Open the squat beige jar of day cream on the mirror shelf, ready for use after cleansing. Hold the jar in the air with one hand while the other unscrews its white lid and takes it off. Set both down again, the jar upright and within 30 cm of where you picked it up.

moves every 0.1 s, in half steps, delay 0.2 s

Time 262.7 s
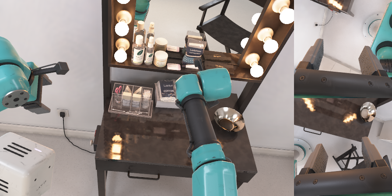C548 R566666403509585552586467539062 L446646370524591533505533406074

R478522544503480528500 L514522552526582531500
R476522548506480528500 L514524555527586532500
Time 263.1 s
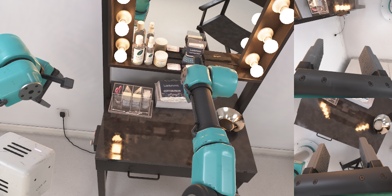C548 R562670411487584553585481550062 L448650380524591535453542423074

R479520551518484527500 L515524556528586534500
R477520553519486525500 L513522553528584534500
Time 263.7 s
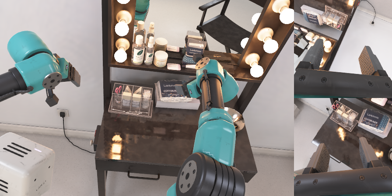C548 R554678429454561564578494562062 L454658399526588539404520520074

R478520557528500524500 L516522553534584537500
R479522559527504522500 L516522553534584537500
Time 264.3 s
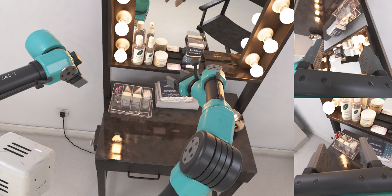C548 R547685449446526580582494557062 L459665417529585543463468587074

R481528567522524516500 L514522552534580542500
R479530569518526514500 L514522552537580542500
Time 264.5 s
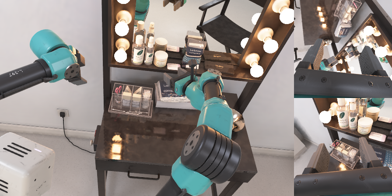C548 R545688456450515585586495551062 L460667422530584546496453588074

R479534571514530512500 L514522555537578542500
R480534573509532508500 L514522555538578544500
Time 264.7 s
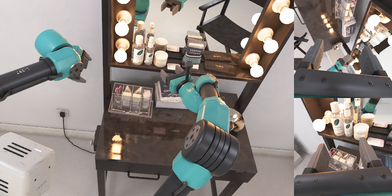C548 R543690461456509589590496544062 L462669427531583547521446582074

R482536572504534505500 L516522553538576544500
R479536571500534503500 L513520550537572542500
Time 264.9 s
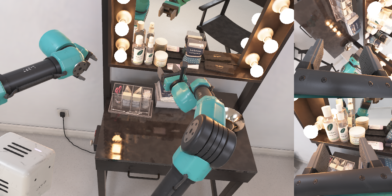C548 R541694469467503594594498533062 L463672433532581549552442563074

R479536569495532504500 L512518546533566540500
R482530556494526502500 L511514537528552534500
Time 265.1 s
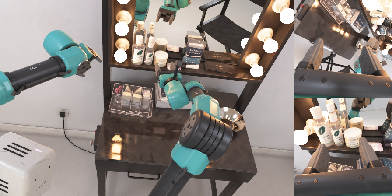C548 R539699479482503598598499518062 L465674440534579551579447529074

R488522540493518500500 L507510525521536521500
R490512520 L503506513511520512500
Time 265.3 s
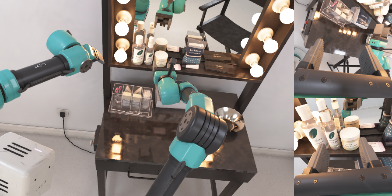C548 R537702486492505600600500508062 L467676444534578553590456506074

R493506508499502498500
hold
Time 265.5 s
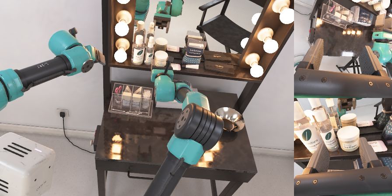C548 R537704488496507600600500504062 L467677445535577553591459498074

L500498500500500500500
hold
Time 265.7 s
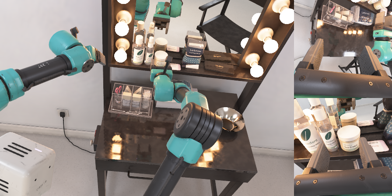C548 R536704489496507600600500504062 L467677446535577553592461496074

L500500500
R501504504
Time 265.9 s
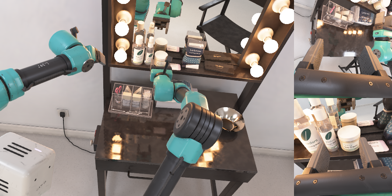C548 R536704489496507600600500504062 L467677446535577553592461496074

R504514512
R507528522
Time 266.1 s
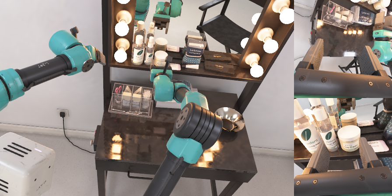C548 R536704489496507600600500504062 L467677446535577553592461496074

R509538531
R508540537
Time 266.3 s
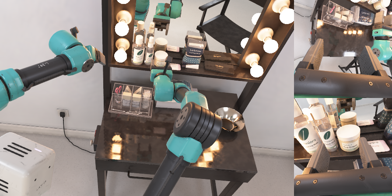C548 R537706490496507600600500504062 L467677446535577553592461496074

R507536542
R506526541
